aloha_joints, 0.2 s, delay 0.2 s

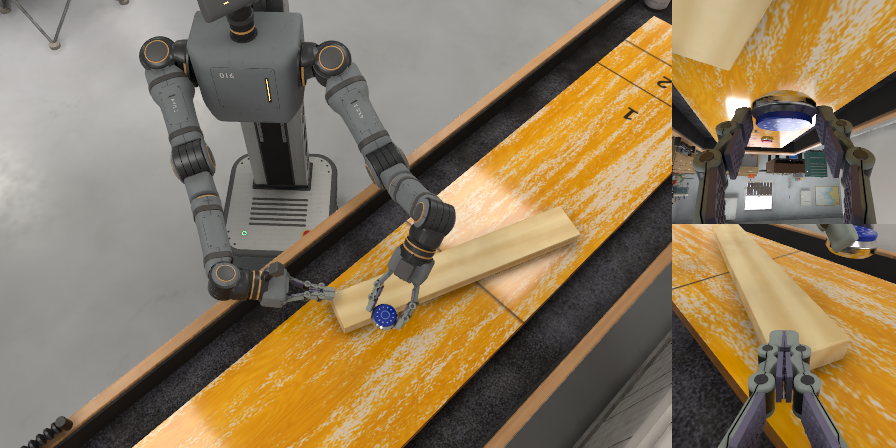R joints 70 -22 20 66 -73 97, 636 232 58, -4 96 -27, 100 4 0, 0. L joints 63 29 65 47 -97 -34, 702 363 124, 56 -35 -75, 51 86 -2, 57. Torso joints 468. Camera 1157 302 1216, -52 -4 -85, -5 100 -2
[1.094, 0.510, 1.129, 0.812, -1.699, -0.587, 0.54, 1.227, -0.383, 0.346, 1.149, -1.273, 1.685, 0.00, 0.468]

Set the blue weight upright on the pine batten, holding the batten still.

[1.009, 0.798, 1.125, 1.190, -1.777, -0.815, 0.44, 1.221, -0.383, 0.359, 1.143, -1.275, 1.691, 0.00, 0.468]
